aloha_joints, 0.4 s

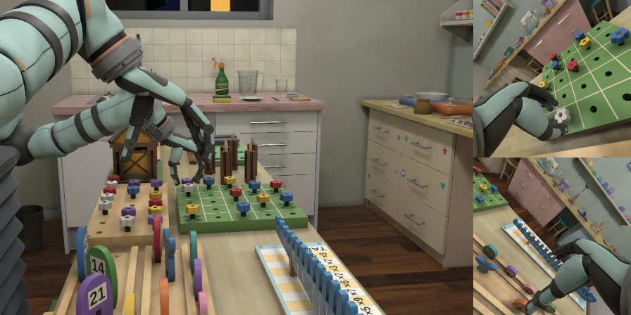R joints 43 54 -35 134 79 -121 106, 430 -183 198, 0 0 -100, 100 0 0, 81, tips 13 -10 103, 18 89 104, 3 90 105. L joints 14 15 -5 109 27 -101 65, 478 275 39, 0 0 -100, -93 -38 0, 33, tips 13 -17 104, 20 -63 105, 6 -63 105. Torso joints 265. Base. Camera 424 -813 334, 15 96 -22, 99 -15 0
[0.245, 0.259, -0.088, 1.906, 0.472, -1.769, 1.126, 0.41, 0.013, -0.017, 0.104, 0.020, -0.063, 0.105, 0.006, -0.063, 0.105, 0.745, 0.936, -0.605, 2.341, 1.382, -2.110, 1.854, 1.00, 0.013, -0.010, 0.103, 0.018, 0.089, 0.104, 0.003, 0.090, 0.105, 0.265, 0.000, 0.000, 0.000]

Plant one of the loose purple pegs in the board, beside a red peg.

[0.034, 0.357, -0.016, 2.163, 0.655, -1.767, 0.991, 0.43, 0.013, -0.016, 0.104, 0.020, -0.063, 0.105, 0.006, -0.064, 0.105, 0.744, 0.936, -0.606, 2.342, 1.380, -2.110, 1.854, 1.00, 0.013, -0.010, 0.103, 0.018, 0.089, 0.104, 0.003, 0.090, 0.105, 0.265, 0.000, 0.000, 0.000]
